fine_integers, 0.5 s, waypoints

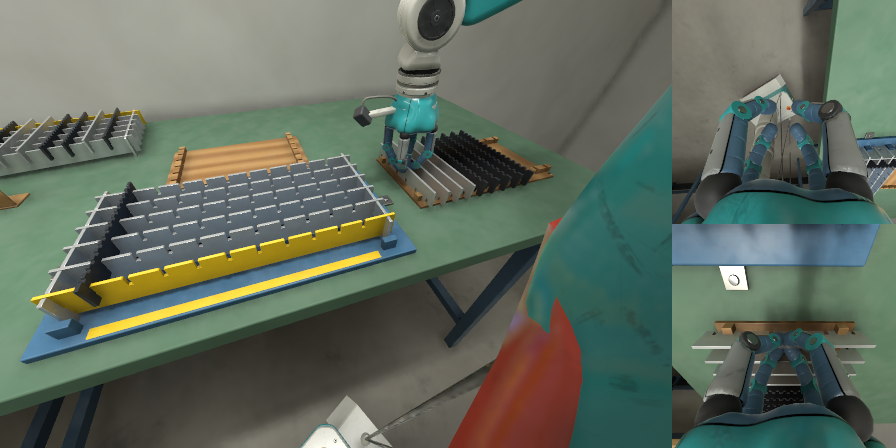R 334 -428 36, -3 -6 -100, 34 -94 5, 3, tips 0 -7 122, 8 0 122, 0 9 122, -9 0 122. L 380 373 165, 0 0 -100, 97 24 0, 27, tips 0 20 123, 20 0 123, 0 -20 123, -20 0 123. Base. Head -44 44. Camera 135 -57 270, 52 -50 -69, -70 -72 0
33404,-42809,3643,30376,5325,-558,294,0,-744,12172,753,0,12241,0,890,12225,-882,0,12183,38037,37263,16475,19355,24731,-46,2743,0,2047,12331,2038,0,12341,0,-2037,12316,-1989,0,12295,0,0,0,-7693,7675

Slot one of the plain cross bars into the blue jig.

34421,-39582,8922,30435,5347,-472,0,0,852,11075,-1775,0,10219,0,-1708,10328,1617,0,10385,38054,37265,16467,19353,24728,-42,2760,0,2055,12331,2048,0,12338,0,-1979,12342,-2032,0,12353,22,-4,1,-7688,7675
